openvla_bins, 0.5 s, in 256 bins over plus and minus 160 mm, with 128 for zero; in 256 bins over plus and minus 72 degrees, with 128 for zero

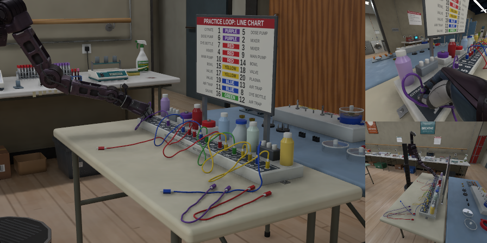R -149 -29 2233, 42 54 73, 84 6 -53, 0, tips 15 31 104, 14 49 106, 5 38 53, -8 36 47, -18 35 43. Base. Camera 526, 0 -97 -22

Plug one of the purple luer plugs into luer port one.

128 124 127 128 128 128 0 126 115 135 126 141 136 128 127 131 128 126 130 128 128 130 128 128 128
